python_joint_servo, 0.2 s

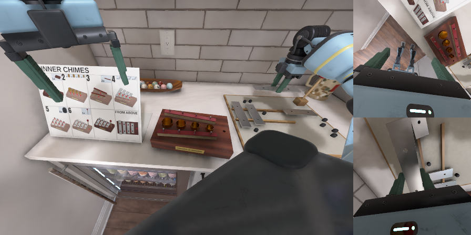R joints 102 88 -62 66 -98 105 -76, 359 -727 135, 0 -1 -100, -80 60 -1, 41. L joints 147 9 -88 80 122 -102 75, 432 -6 318, 0 0 -100, 0 -100 0, 110. Torso joints 438. Base. Camera 166 -42 439, 61 -36 -71, -51 -86 0
right.servo_j([1.778, 1.530, -1.079, 1.158, -1.714, 1.836, -1.322])
right.gripper.move(0.041)
left.servo_j([2.564, 0.157, -1.539, 1.391, 2.134, -1.782, 1.307])
left.gripper.move(0.110)
torso.move(0.438)
base.move(0.000, 0.000, 0.000)

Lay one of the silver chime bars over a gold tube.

right.servo_j([1.733, 1.564, -1.075, 1.407, -1.616, 1.826, -1.274])
right.gripper.move(0.033)
